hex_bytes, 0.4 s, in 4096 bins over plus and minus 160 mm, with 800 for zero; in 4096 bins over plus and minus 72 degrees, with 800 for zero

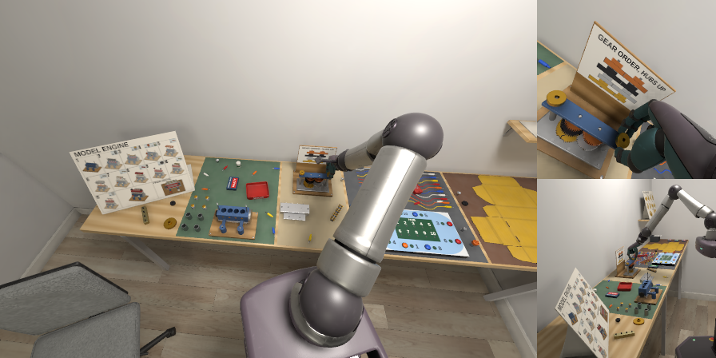R 286 765 650, 0 100 0, 10 0 99, 20, tips 15 26 124, 24 60 126, 6 61 126, -10 40 66, -21 39 60. Base. Camera 878, 0 78 63, 100 0 0

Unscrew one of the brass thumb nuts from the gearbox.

8058167F87FD7FE455FFF82C96375F7E173C7AC7F874F7A38008017C380880A7DA800800800
